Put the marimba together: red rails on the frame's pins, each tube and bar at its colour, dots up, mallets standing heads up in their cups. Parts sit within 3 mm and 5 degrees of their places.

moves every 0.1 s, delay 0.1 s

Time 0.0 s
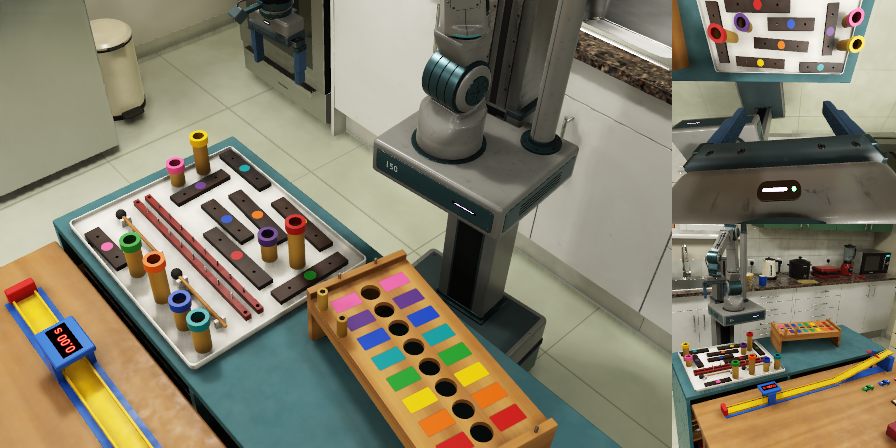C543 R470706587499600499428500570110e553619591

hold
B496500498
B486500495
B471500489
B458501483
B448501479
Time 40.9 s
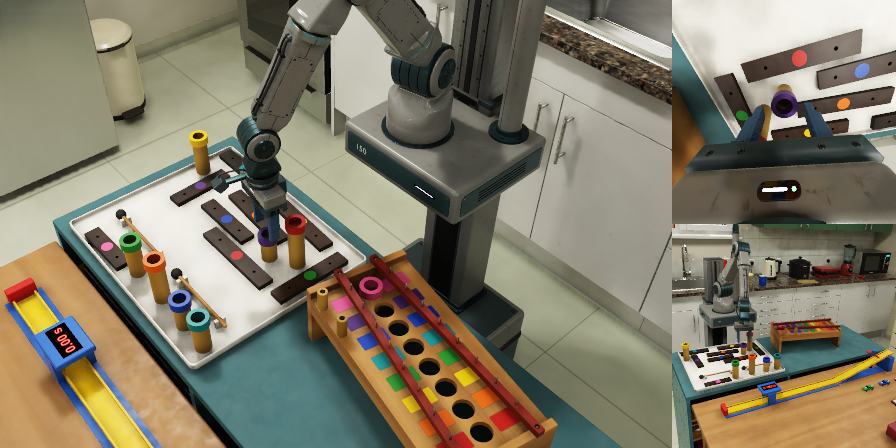C543 R463773538500600500449500586057e506641558

R500516501
R500511500
R500506500
hold
hold
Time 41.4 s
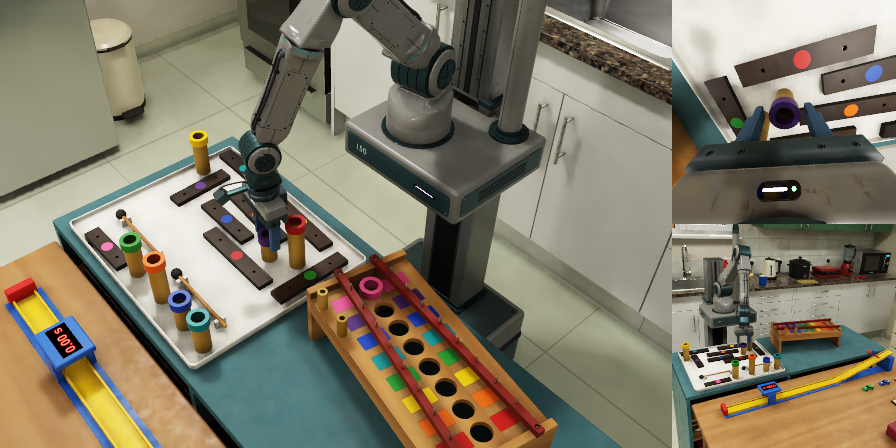C543 R463779538500600500449500586057e502644556

R500499500500501500460
R500500500500501500460
R500500500500500500460
R500500500500500500490
R500500500500500500490
R500500500500500500490
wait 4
R500490500
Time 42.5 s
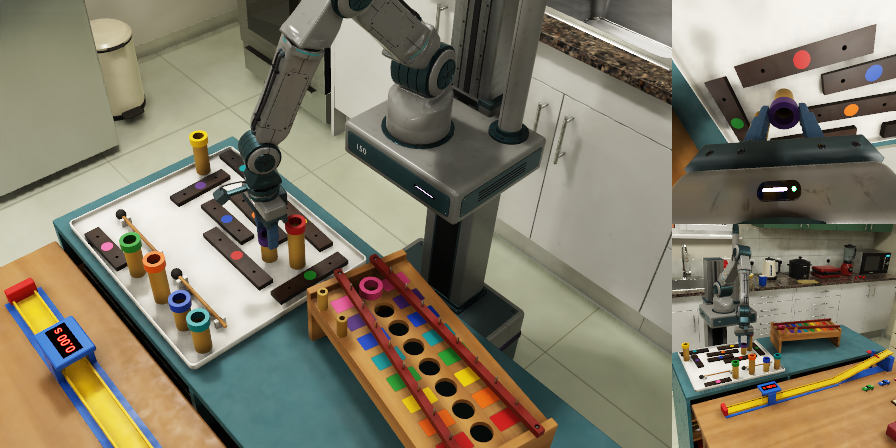C543 R463779538500600500449500586041e503644556

R500478500
R500463501
R500452500
R502446498500499500500
R505446495500498500500
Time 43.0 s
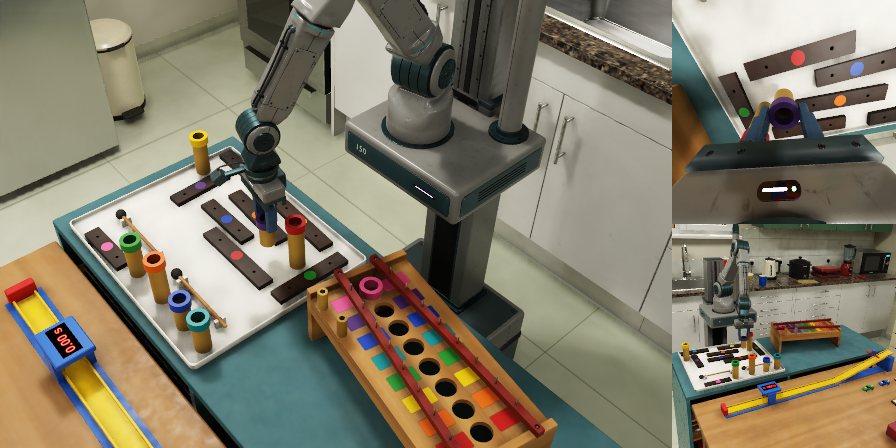C543 R463761538500600499449500586041e514633564

R512450487500496500500
R519455479500493499500
R526463471501490500500
R531470466501488500500
R534476463500487500500
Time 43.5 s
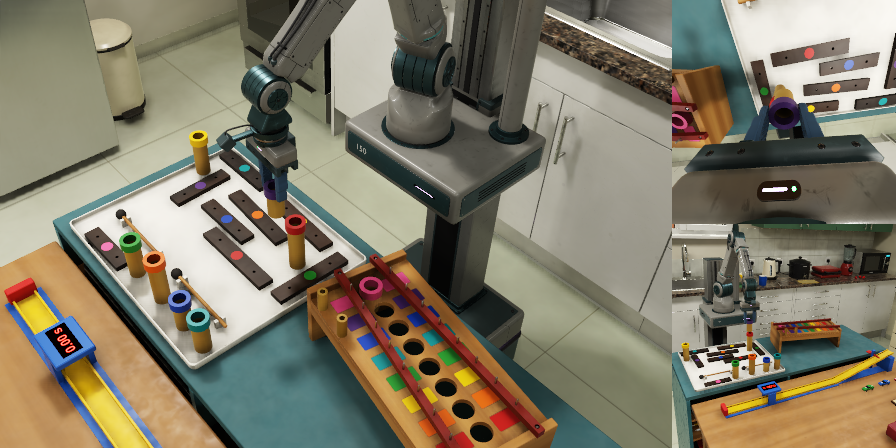C543 R473737528499600500439500579041e528625573

R535481462500487499500
R536486460500486499500
R537491459500486500500
R538496459499486500500
R538499460499486500500
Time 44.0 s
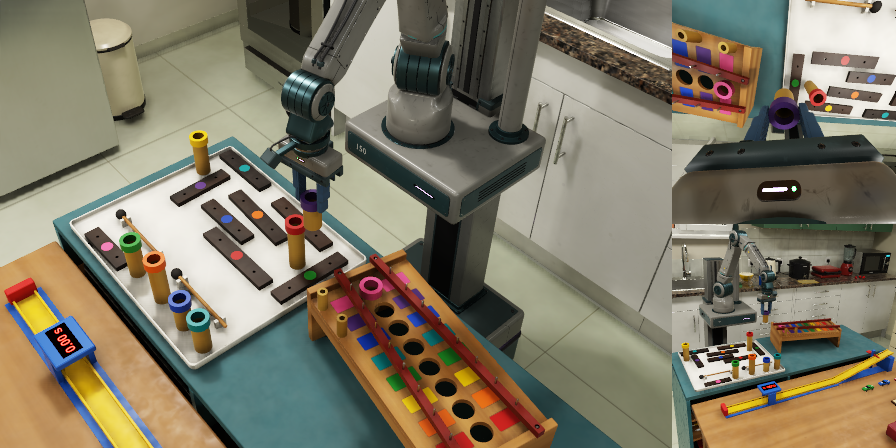C543 R492728506500600500421500561041e533626569

R537503460500486500500e510508477
R537507459500486500500
R537513460500486500500
R535519463500487499500
R529526469499489499500
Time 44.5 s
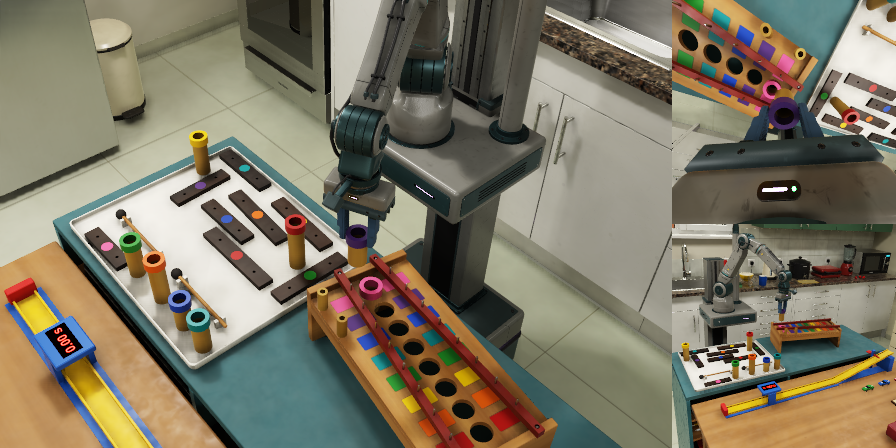C543 R513732485500600501408499538041e538632555

R522531476499491500500
R513527486
R505519494500498500500
R501509499
R500503501
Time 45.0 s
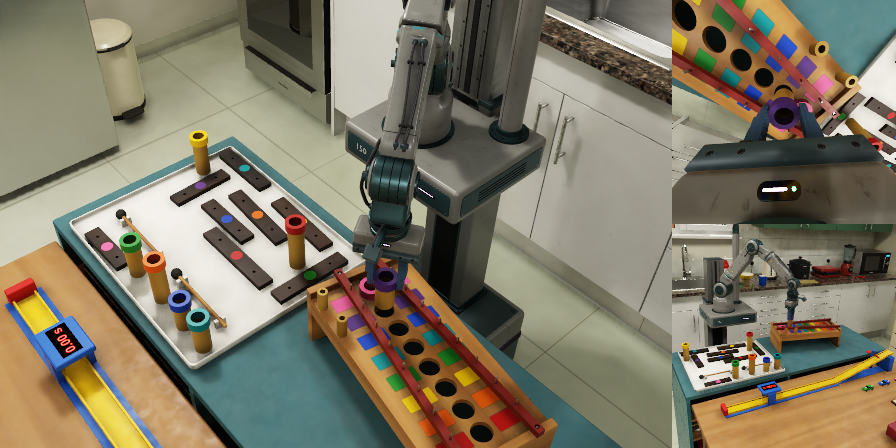C543 R521745475500600500404500528041e538638546

hold
hold
R500503500499500500500
R500507500
R500509501
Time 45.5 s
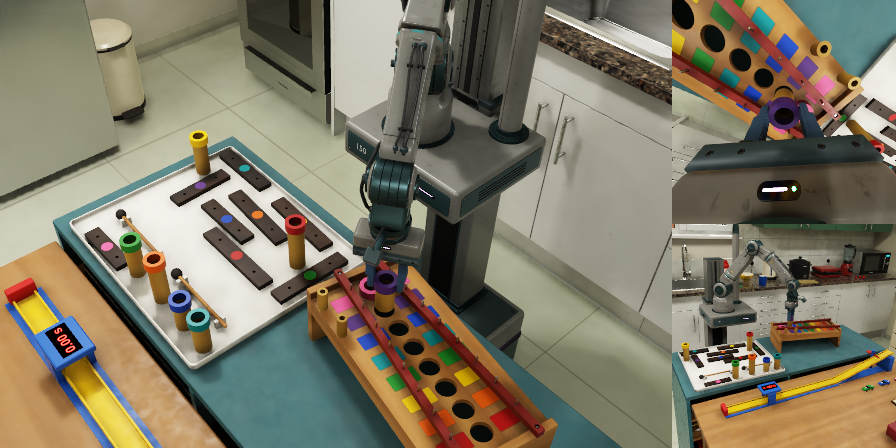C543 R521747476500600499404500528041e538638546

R500510501
R500514500
R500519500
R500523500
R500522500
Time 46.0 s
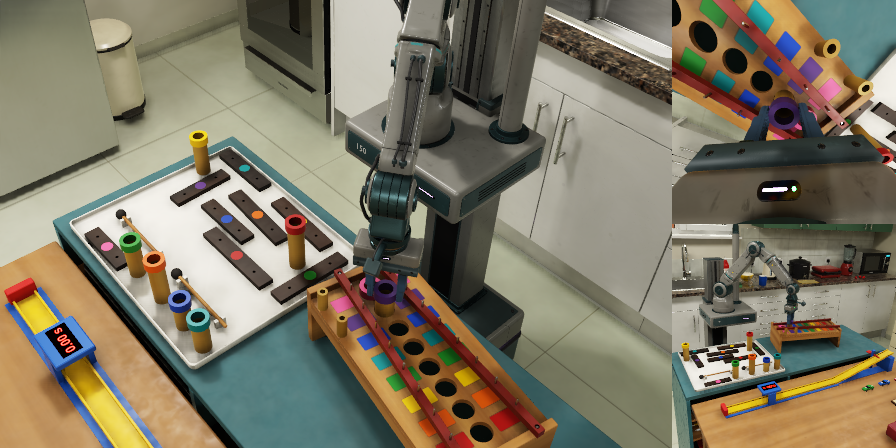C543 R521755476500600499404500528041e537642542

R500518500
R500512500
hold
R500501501500500500510
R499500501500500500507
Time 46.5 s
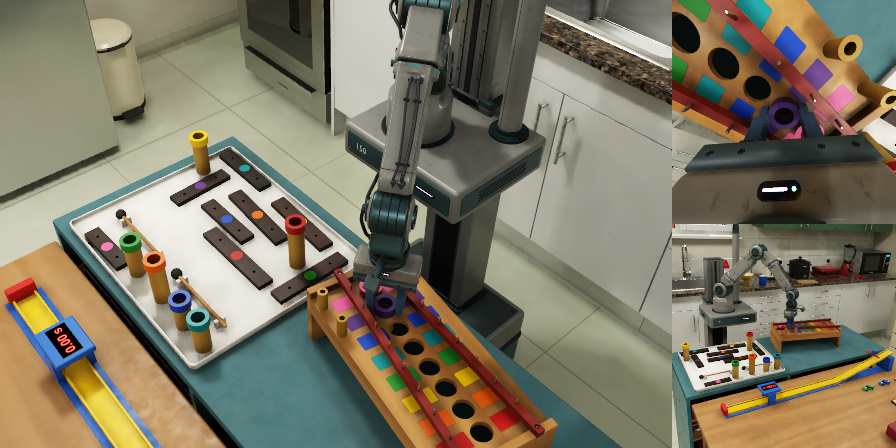C543 R521762476500600499404500528041e537644539

R499500500
hold
R500498500
R500490500
R498479500
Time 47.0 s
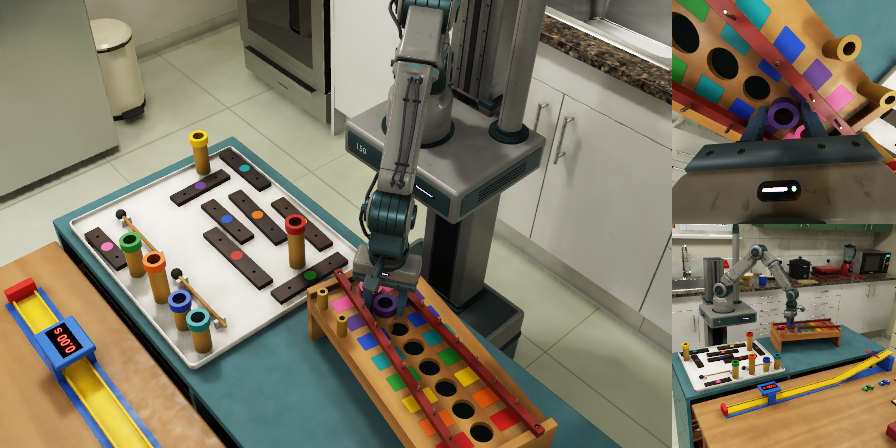C543 R521761476500600500404500528048e537643540

R490468502
R479462504
R465468506
R454478507500499500509
R447489508
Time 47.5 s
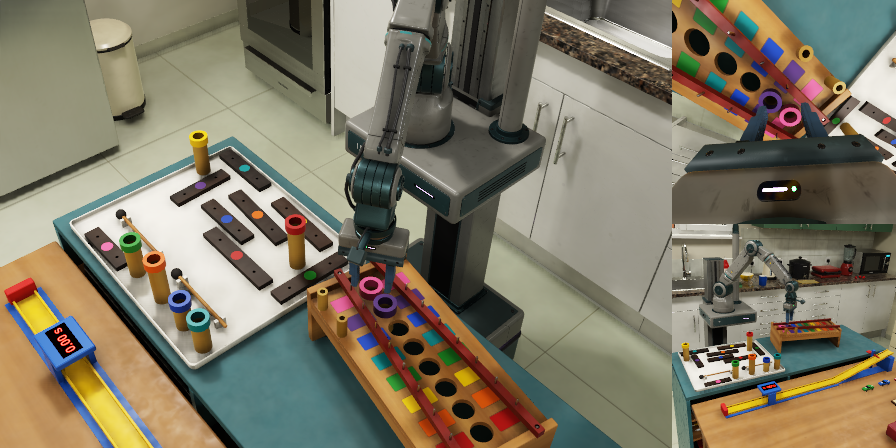C543 R510745478500600499404500527053e532638548

R445496509
R445502509e478509497
R446506509
R446509509500499500500
R446510509
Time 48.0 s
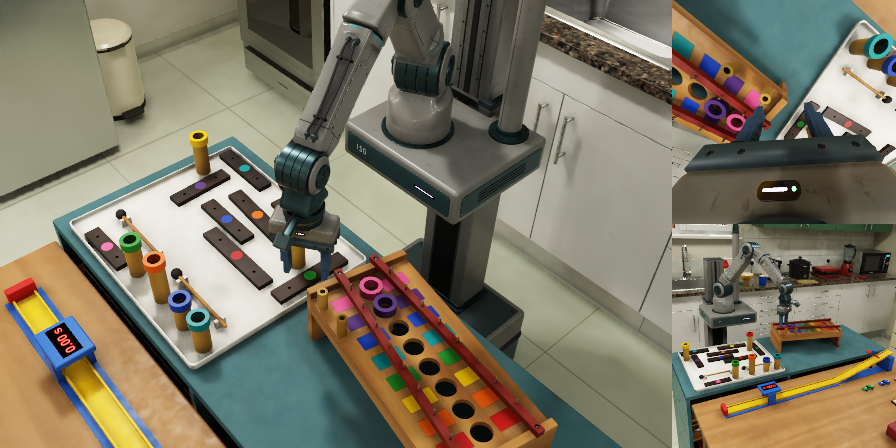C543 R480745482500600499404500526057e519642547

R446512509
R447514508
R447516508
R447517509
R448519509500499500500
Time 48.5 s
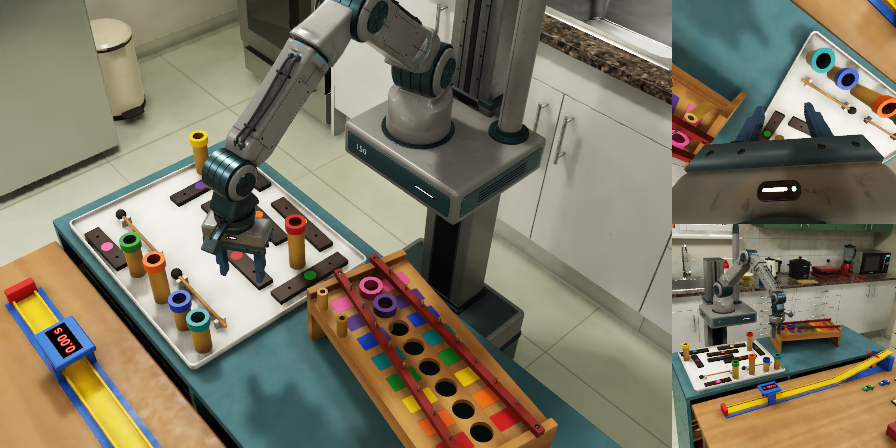C543 R451752487500600499403500526057e501654545

R450520508
R454522508
R460521507
R472518505
R484514502
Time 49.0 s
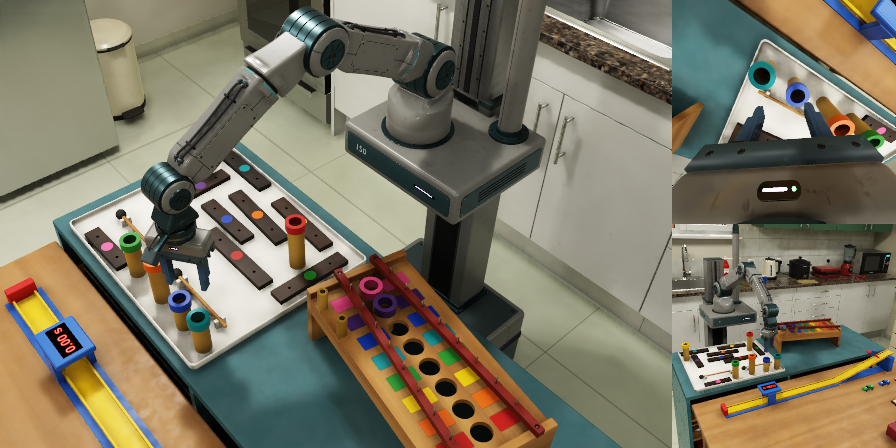C543 R427763491501600500403501525057e486669544

R494508500
hold
R500499500
hold
hold
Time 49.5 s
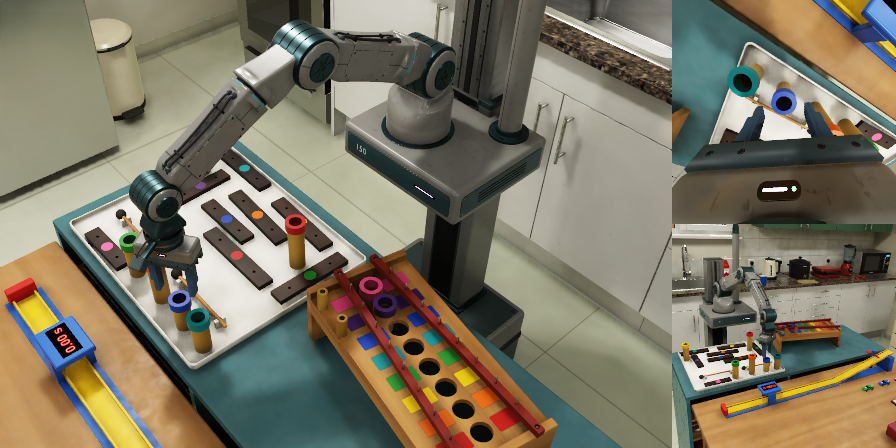C543 R424766492500600499403500525057e485671544

hold
R500507500
R500514500
R501520500
R501520500
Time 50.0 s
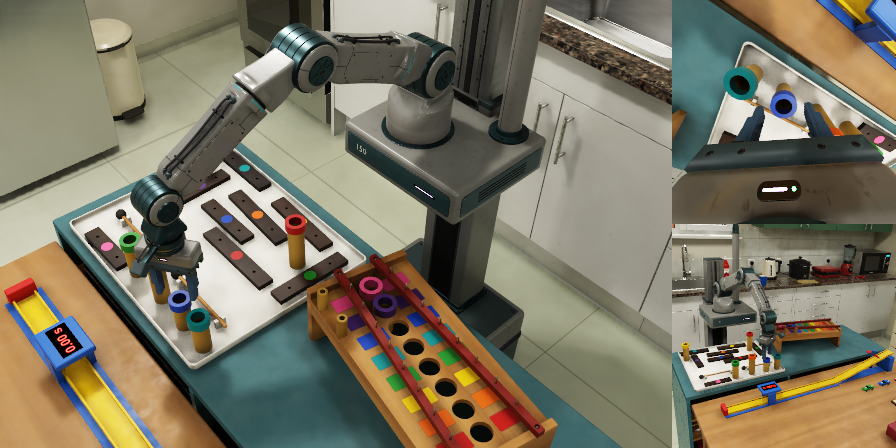C543 R424771491500600499403500525057e484674543

R500516500
R500511500
R500506500
hold
hold
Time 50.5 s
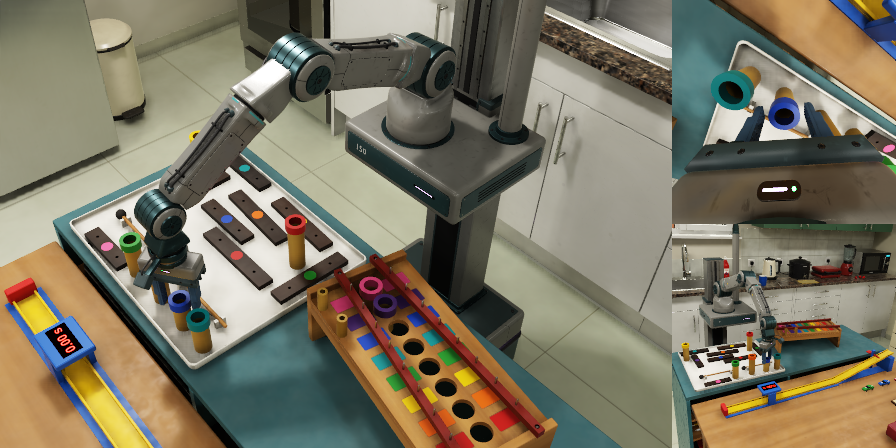C543 R424776491500600499403500525057e483677542

R500499500500500500460
R500500500500500500460
R500500500500500500460
R500500500500500500490
R500500500500500500490
R500500500500500501490
hold
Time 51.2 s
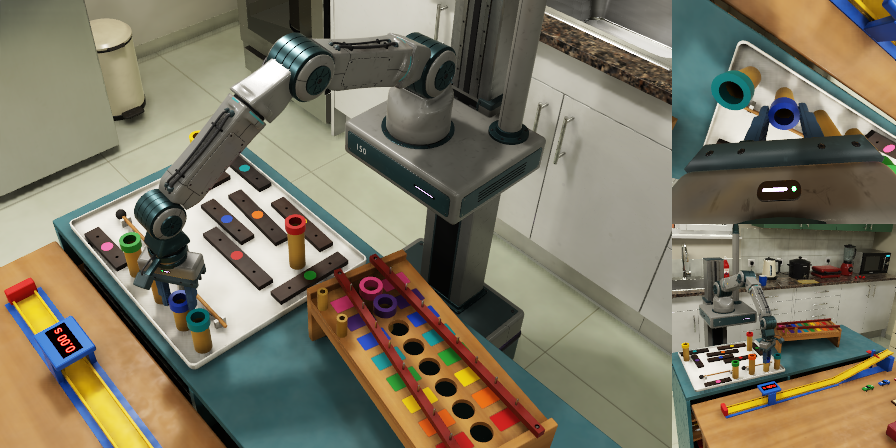C543 R424776491500600499403500525041e484677542

hold
hold
hold
R500491500
R500480500
R501465500
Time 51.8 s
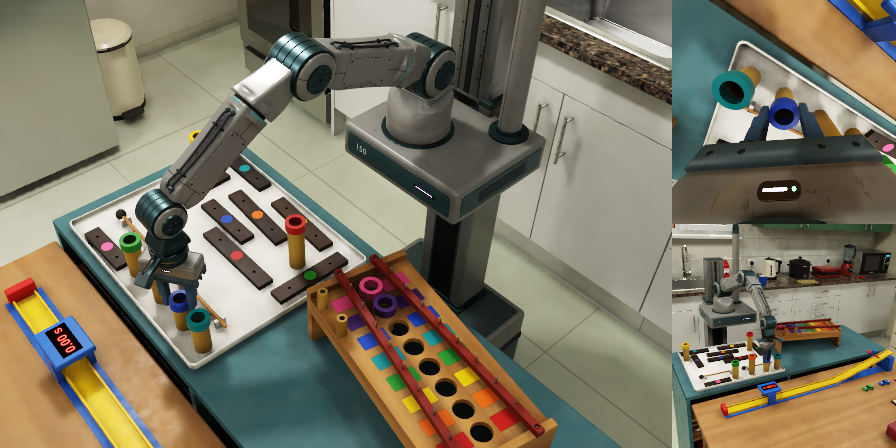C543 R424774491499600499403500525041e484674543

R504456499
R513452496
R524455494501499499500
R533459492e527470501
R538464490500499500500
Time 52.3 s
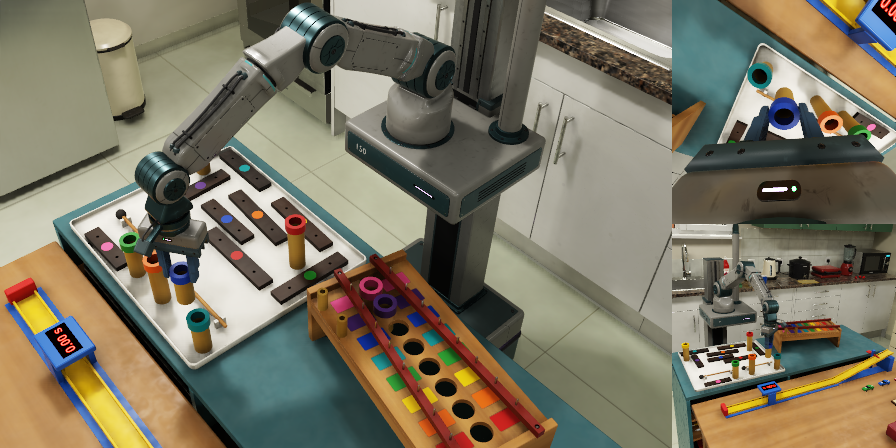C543 R433749489500600500403500524041e494659545

R541468490500498500500
R543471490
R545474489
R547476488500499500500
R547478487500498500500
